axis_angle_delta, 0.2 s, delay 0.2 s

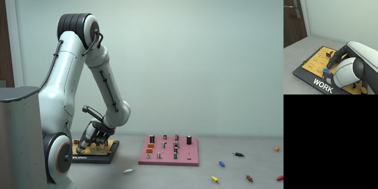R 657 102 49, -5 56 -83, 98 20 8, 2, tips 30 51 177, 30 92 178, 8 57 91, -14 53 83, -30 53 77. Base. Camera -658 -344 593, 96 14 -23, 13 -99 -3

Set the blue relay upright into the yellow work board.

position: 0.0 0.3 0.5; rotation: -1.00 0.07 0.03 16.5; gripper: 0.3; thumb: 0.0 0.0 0.0; index: 0.0 0.1 0.0; middle: 0.0 0.0 0.0; ring: -0.1 0.0 0.0; little: 0.1 0.0 0.0
base: 0.0 0.0 0.0
